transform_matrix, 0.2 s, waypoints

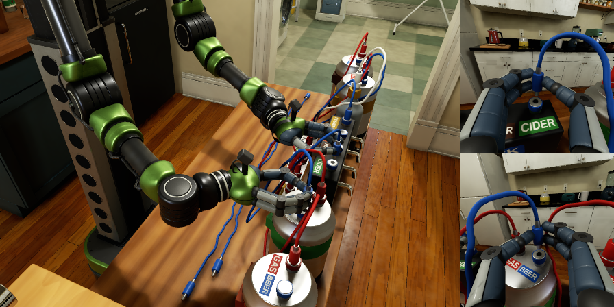R 695 -312 264, 98 20 0, 20 -98 3, 11, tips 0 -12 142, 12 16 146, -12 15 146. L 717 -99 228, 98 -21 0, -21 -98 -4, 11, tips 0 15 142, 12 -13 146, -12 -13 146. Base. Camera 760 -804 747, -31 71 -63, 92 40 0
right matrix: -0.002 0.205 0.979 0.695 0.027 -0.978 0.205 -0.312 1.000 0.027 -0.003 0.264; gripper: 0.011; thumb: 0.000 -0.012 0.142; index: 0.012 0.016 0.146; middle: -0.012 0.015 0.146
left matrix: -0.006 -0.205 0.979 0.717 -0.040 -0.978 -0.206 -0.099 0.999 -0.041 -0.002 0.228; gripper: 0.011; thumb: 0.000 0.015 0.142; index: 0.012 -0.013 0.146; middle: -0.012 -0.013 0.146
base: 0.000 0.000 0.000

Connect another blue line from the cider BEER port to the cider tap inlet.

right matrix: -0.002 0.205 0.979 0.694 0.026 -0.979 0.204 -0.311 1.000 0.026 -0.004 0.264; gripper: 0.000; thumb: 0.000 0.011 0.129; index: 0.012 -0.008 0.136; middle: -0.012 -0.009 0.135
left matrix: -0.006 -0.205 0.979 0.717 -0.040 -0.978 -0.205 -0.100 0.999 -0.040 -0.002 0.228; gripper: 0.000; thumb: 0.000 -0.011 0.129; index: 0.012 0.009 0.135; middle: -0.012 0.011 0.134
